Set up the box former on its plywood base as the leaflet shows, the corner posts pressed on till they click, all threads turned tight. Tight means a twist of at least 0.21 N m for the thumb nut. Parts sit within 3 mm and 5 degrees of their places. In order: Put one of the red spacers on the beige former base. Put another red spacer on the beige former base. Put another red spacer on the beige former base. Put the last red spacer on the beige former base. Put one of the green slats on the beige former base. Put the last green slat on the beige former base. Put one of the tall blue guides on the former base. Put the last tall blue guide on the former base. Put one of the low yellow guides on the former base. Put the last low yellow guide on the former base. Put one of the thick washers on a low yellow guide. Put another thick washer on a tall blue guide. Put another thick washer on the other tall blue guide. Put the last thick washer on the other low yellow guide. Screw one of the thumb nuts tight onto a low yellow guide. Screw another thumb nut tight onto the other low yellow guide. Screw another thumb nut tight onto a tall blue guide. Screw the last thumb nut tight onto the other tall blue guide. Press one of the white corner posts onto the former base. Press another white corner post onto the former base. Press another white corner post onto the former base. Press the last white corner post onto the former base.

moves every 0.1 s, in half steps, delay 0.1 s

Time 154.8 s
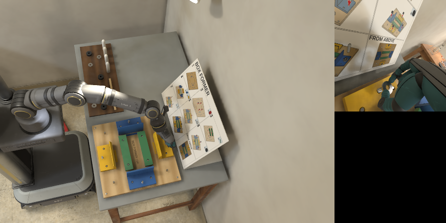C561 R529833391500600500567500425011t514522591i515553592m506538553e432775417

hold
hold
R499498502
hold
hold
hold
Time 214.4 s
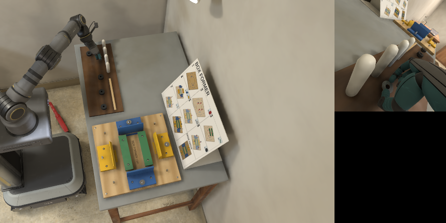C561 R436841518519598510545500411009t515523591i515553592m506537555e395776461

R521420415t500502499i501496499
R528438379i500497499m500500501e511400397
R532460351e505398381
R534472335i500496498e491404376
R534480330497500501500t500503498i501496498e474412381
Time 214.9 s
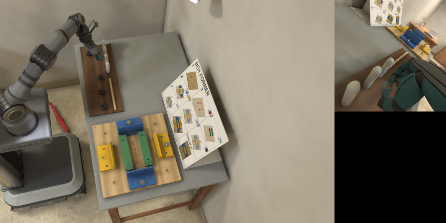C561 R440828500519598510546501411009t515523591i515553592m506537556e396758443

R534484328t500504498i501495498m500500499
R532488326
R530490325m500501499
R529492327
R527492326
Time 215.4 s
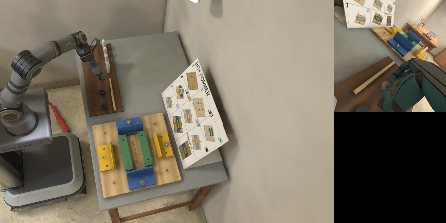C561 R446826467519598510546500411009t515523591i515553592m506537555e385744424

R526494328
R525494326
R522496327
R519498328
R519498328
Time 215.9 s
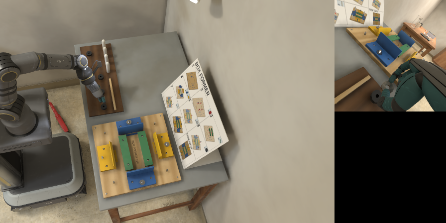C561 R451825435519598510546500411010t515523591i515553592m506538555e370738417

R516500328
R515502327
R513504326t499502499i500496498m500499501
R513508326
R511512329i501496498m500499502
